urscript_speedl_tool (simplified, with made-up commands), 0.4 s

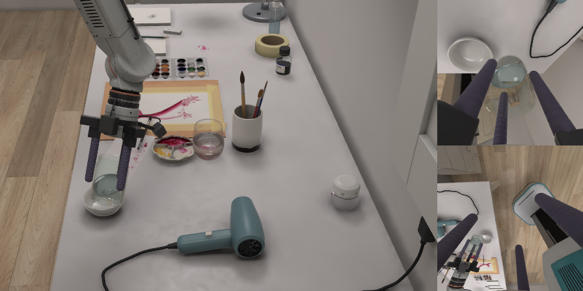R -405 574 714, 0 100 0, -65 0 -76, 116. L -211 769 991, -18 87 -45, 63 -25 -73, 68. Camera 889, 1 57 82, 100 -2 0

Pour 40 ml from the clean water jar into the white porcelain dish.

right: speedl(in_tool([0.000, -0.001, 0.000, 0.00, 0.00, 0.00]), a=5)
right: rq_move(0)
left: speedl(in_tool([-0.082, -0.080, 0.051, -0.12, -0.23, -0.01]), a=5)
left: rq_move(123)
